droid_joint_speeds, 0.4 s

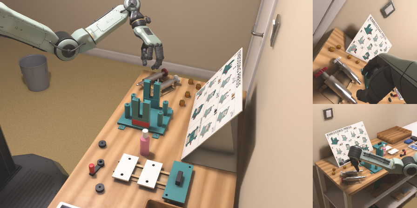R joints -53 45 70 -51 -109 55, 591 414 124, 3 -26 -96, 89 -43 15, 46, tips 19 24 149, 30 89 150, 8 88 150, -14 48 80. Torso joints 564. Camera 938 -666 774, -22 76 -61, 95 31 5

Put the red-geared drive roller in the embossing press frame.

[-0.07, 0.21, -0.63, 0.02, 0.14, 0.39, 0.60, 0.000, 0.000, 0.000, 0.000, 0.000, 0.000, 0.000, 0.000, 0.000, 0.000, 0.000, 0.000, 0.000]
